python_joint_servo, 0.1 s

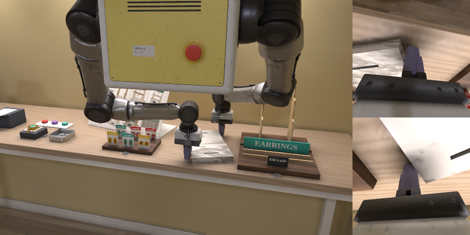R joints 50 13 -73 59 52 -77 47, 571 -93 6, 0 -3 -100, 3 100 -3, 0. L joints 32 20 -82 107 34 -92 81, 299 15 7, 0 1 -100, 2 100 1, 0. Torso joints 587. Base. Camera -703 -172 508, 92 21 -32, 23 -97 0
right.servo_j([0.876, 0.226, -1.270, 1.036, 0.908, -1.344, 0.817])
right.gripper.move(0.000)
left.servo_j([0.557, 0.354, -1.436, 1.861, 0.600, -1.603, 1.412])
left.gripper.move(0.000)
torso.move(0.587)
base.move(0.000, 0.000, 0.000)

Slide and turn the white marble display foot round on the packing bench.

right.servo_j([0.870, 0.200, -1.269, 1.032, 0.911, -1.337, 0.835])
left.servo_j([0.555, 0.351, -1.437, 1.867, 0.598, -1.600, 1.411])
